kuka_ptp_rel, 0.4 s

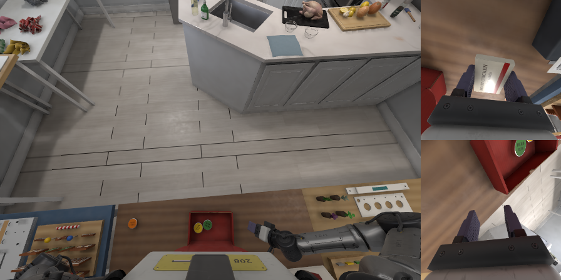R joints 26 62 -123 124 -33 -38 -33, 66 -218 161, 17 47 -87, 30 81 50, 49. L joints -8 49 -120 107 -37 -73 -46, -180 269 115, 10 1 -100, -13 99 0, 57. Torso joints 632. Base. Head 0 69. Camera 216 0 955, 36 0 -93, 0 -100 0

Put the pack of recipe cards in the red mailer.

R: PTP_REL {A1 0.03, A2 0.03, A3 -0.02, A4 0.09, A5 0.04, A6 -0.04, A7 -0.05}
L: PTP_REL {A1 11.56, A2 3.84, A3 2.14, A4 8.70, A5 10.70, A6 3.49, A7 -10.19}
L: GRIP(50.7)
